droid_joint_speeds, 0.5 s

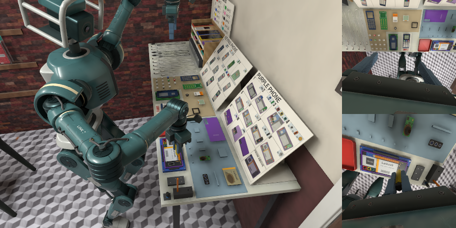R joints 95 46 -97 108 -88 86 -160, 439 -183 97, 0 0 -100, 66 -75 0, 13. L joints 155 46 -123 94 -47 106 -139, 381 263 401, 0 0 -100, 0 -100 0, 110. Torso joints 388. Base. Camera 488 -760 776, -9 75 -65, 99 11 -2

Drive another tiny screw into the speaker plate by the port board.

[0.04, 0.00, -0.04, 0.01, 0.01, -0.01, 2.11, 1.00, 0.00, -0.01, 0.00, -0.01, 0.00, 0.01, 0.00, 0.00, -0.004, 0.000, 0.000, 0.000]
